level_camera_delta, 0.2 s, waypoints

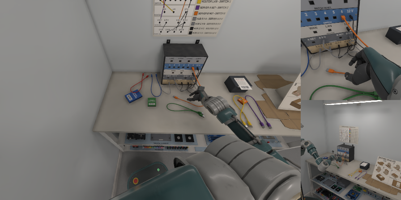R 259 561 419, -48 81 35, 57 -1 82, 12, tips 15 27 124, 15 66 125, 6 44 75, -10 40 66, -21 39 59. Base. Camera 634, 0 82 58, 100 0 0

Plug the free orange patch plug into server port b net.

R481510513501497501501t500500500i500500500m500499500r500500500l500500500 B500500500
